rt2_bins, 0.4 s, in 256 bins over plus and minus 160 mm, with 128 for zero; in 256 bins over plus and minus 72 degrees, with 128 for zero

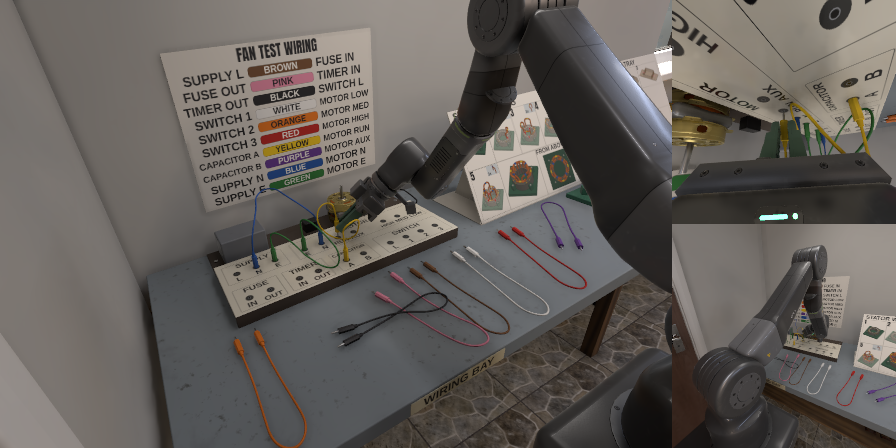R 730 78 886, 37 61 -69, -86 50 -2, 11. Base. Camera 29 431 1335, 78 -38 -49, -48 -88 -9

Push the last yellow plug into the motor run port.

0 128 128 118 128 128 128 255 128 128 128
